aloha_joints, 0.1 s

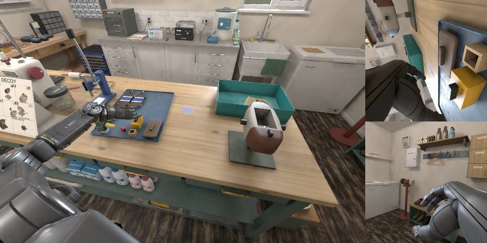R joints -15 37 19 131 -2 -53 82, 487 -412 1079, 79 8 -61, 45 -76 48, 34, tips 12 16 104, 20 62 105, 5 62 105, -8 33 55, -18 32 50. L joints -1 67 0 75 -57 42 47, 533 539 982, 78 26 -58, -32 95 0, 47, tips 13 0 104, 13 -82 105, 5 -37 62, -8 -34 55, -18 -32 50. Torso joints 796. Base. Head 27 42. Camera 126 39 1473, 66 33 -67, 45 -89 0
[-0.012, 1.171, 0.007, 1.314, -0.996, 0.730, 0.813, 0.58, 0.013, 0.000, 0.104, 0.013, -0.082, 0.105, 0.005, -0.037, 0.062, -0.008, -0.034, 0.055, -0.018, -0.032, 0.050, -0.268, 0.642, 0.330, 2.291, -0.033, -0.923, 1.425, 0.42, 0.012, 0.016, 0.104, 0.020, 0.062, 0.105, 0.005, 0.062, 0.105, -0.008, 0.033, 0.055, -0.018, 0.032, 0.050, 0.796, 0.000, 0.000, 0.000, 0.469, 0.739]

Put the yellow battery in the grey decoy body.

[0.016, 1.155, -0.014, 1.293, -1.004, 0.735, 0.802, 0.38, 0.013, -0.013, 0.104, 0.013, -0.069, 0.105, 0.005, -0.036, 0.062, -0.008, -0.034, 0.055, -0.018, -0.032, 0.050, -0.268, 0.642, 0.330, 2.291, -0.033, -0.923, 1.425, 0.42, 0.012, 0.015, 0.104, 0.020, 0.062, 0.105, 0.006, 0.062, 0.105, -0.008, 0.033, 0.055, -0.017, 0.032, 0.049, 0.796, 0.000, 0.000, 0.000, 0.469, 0.739]
